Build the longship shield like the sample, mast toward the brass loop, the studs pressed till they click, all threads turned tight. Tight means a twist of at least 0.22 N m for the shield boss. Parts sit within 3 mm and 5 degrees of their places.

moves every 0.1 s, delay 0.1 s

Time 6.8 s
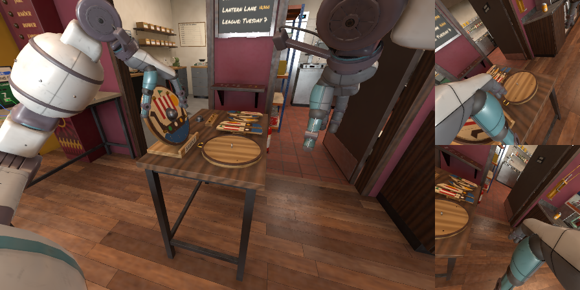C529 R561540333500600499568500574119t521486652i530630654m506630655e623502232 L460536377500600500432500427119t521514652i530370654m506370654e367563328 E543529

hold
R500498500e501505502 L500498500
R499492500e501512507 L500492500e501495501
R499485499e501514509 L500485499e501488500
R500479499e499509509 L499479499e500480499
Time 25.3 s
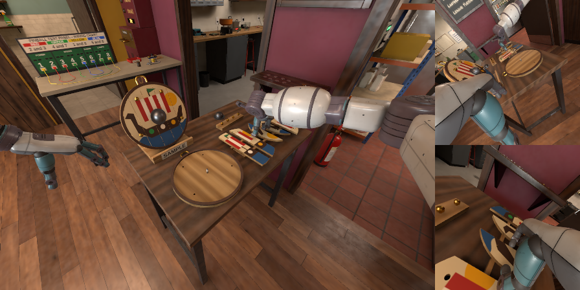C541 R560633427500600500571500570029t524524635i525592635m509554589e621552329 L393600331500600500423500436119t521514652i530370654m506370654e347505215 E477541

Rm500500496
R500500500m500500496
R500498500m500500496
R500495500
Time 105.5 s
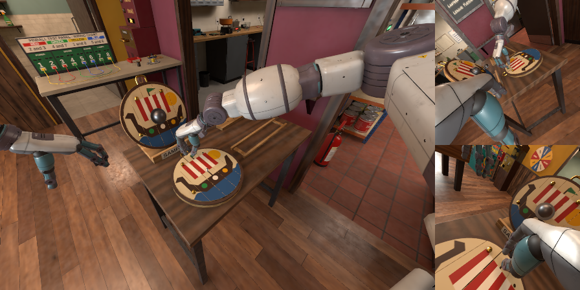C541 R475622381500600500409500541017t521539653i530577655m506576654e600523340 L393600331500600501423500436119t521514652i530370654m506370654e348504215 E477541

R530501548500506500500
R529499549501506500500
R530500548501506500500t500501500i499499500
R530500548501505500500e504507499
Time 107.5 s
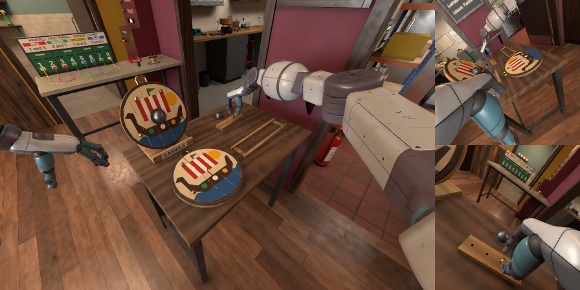C541 R525622464500600500428500569019t521538653i529578655m506577654e586544345 L393600331500600500423500436119t521514652i530370654m506370654e348504215 E477541

R500501500
R500506500
R500511500500499500500
R500512500
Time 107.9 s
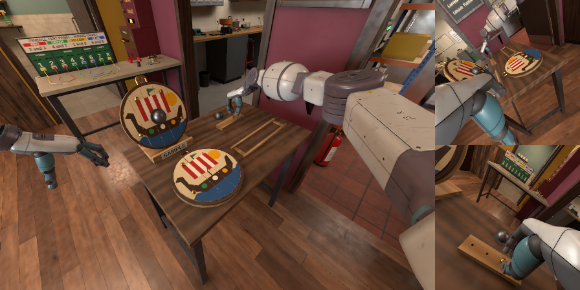C541 R525623464500600501428499569019t521538653i529578655m506577654e586544345 L393600331500600500423500436119t521514652i530370654m506370654e348504215 E477541

R500510500
R500507501
R500507500
R500507500
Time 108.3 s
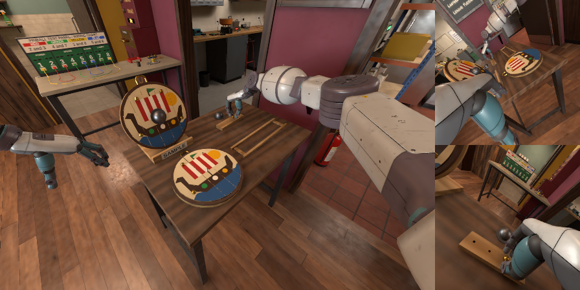C541 R525627464500600501427499568019t521538653i529578655m506577654e585548345 L393600331500600500423500436119t521514652i530370654m506370654e348504215 E477541

R501506500
R500503500
hold
hold
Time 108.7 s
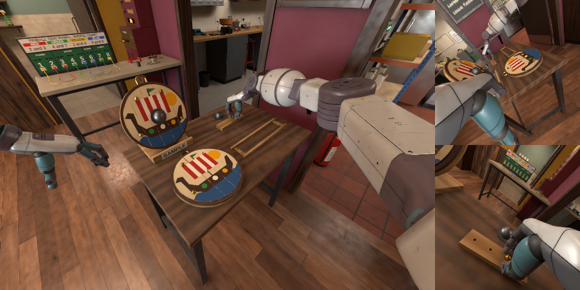C541 R525629464500600501427499568019t521538653i529577655m506577654e584549345 L393600331500600500423500436119t521514652i530370654m506370654e348504215 E477541

hold
Rt500503500i500497500m500497500
Rt500505500i500495500m500495500
Ri500495500
Rt500499500i500495500m500495500
Ri500495500m500495500
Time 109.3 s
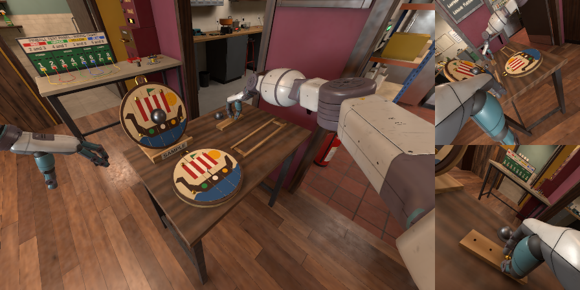C541 R525629464500600501427499569011t521541653i529573655m506573654e584549345 L393600331500600500423500436119t521514652i530370654m506370654e348504215 E477541

Ri500494500m500495500
Ri500499500m500495500
Rt501504499i500498499m500500499
Rt501509498i500496498m500499499
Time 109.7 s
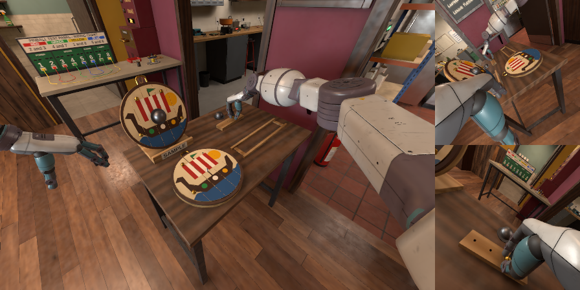C541 R525629464500600501427499568009t521539653i529569655m505568655e585549345 L393600331500600500423500436119t521514652i530370654m506370654e348504215 E477541

Rt501509498i500495498
Ri500495498m501498499
R500497500i500494498m501497498
R500494500m501496498
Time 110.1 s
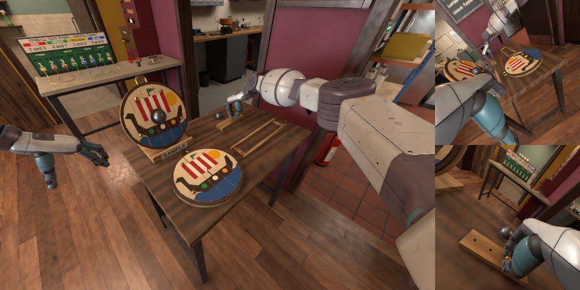C541 R525629464500600501427499568007t521542653i530569654m506569654e585548345 L393600331500600500423500436119t521514652i530370654m506370654e348504215 E477541

R500489500
R499484498t501507498m500497499
R497476494500499500500e511481498
R490477482500497500500
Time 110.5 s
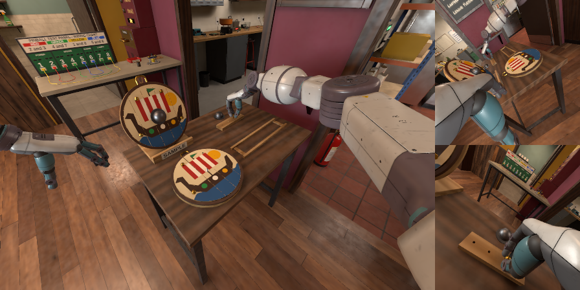C541 R525624463500600501427499568006t521542653i530568654m506569654e587544345 L393600331500600500423500436119t521514652i530370654m506370654e348504215 E477541

R481485465500495500500t501508498
R476496452499493500500i499494498
R474499448499493500500t501509498i499493498m500496499e530484489
R473500447499492500500t501510497m500496498e524483490
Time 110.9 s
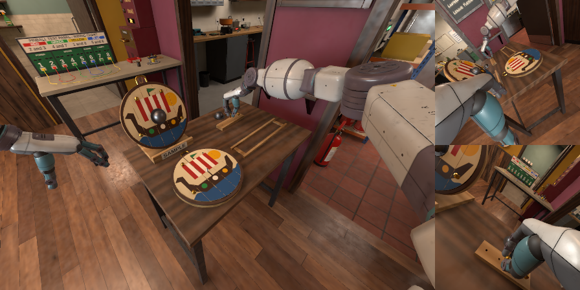C541 R517619449500600501422500563006t522542653i530568654m506569654e600536341 L393600331500600500423500436119t521514652i530370654m506370654e348504215 E477541

R472500447499492501500e520486492 Le499502499
R472500448499492501500i500493497e516490493
R472501448499492500500e514492493
R472499448499492500500e510492495
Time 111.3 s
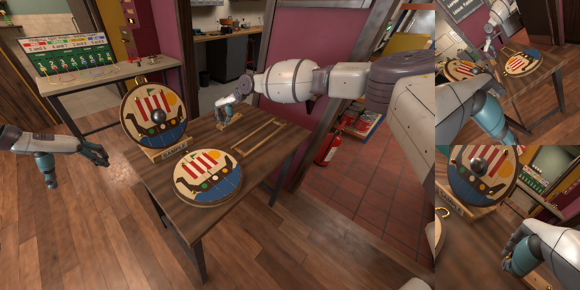C541 R506619427500600501416500554005t522543653i530568654m505568654e607531338 L393600331500600500423500436119t521514652i530370654m506370654e347505215 E477541

R473500447499492500500e507490496
R473499448499492500500e503491498
R472500448499492500500e501494499
R473502449498492500500e499494500
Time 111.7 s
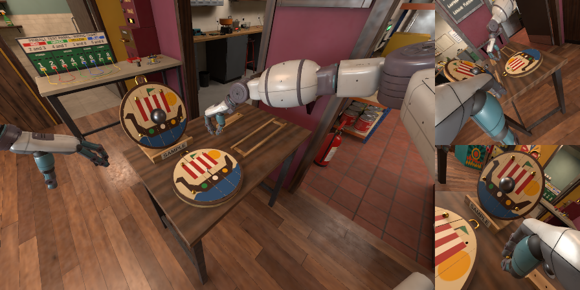C541 R495619405501600501410500544005t522543652i530568654m505568654e609527337 L393600331500600500423500436119t521514652i530370654m506370654e347505215 E477541

R473502450499493500500
R478505459499494500500
R485510473499496501500
R494513488
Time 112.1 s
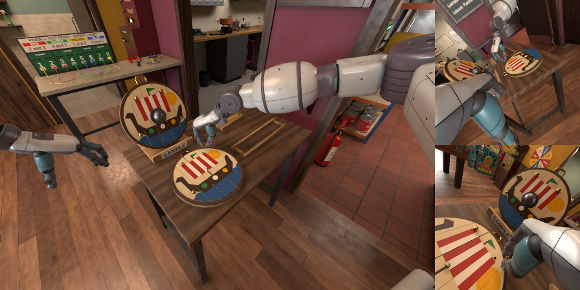C541 R486619386501600500407500536005t522543652i530568654m505568654e608525337 L393599331500600501423500436119t521514652i530370654m506370654e348505215 E477541

R498508496499499500500
R500502500
hold
hold
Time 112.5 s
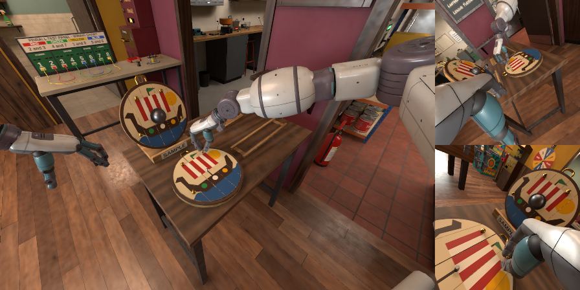C541 R485622384500600500406501535005t522543652i530568654m505568654e608526337 L393599331500600500423500436119t521514652i530370654m506370654e347505214 E477541

R499501500
R498504500500500499500
R499506500
R499506500500500499500
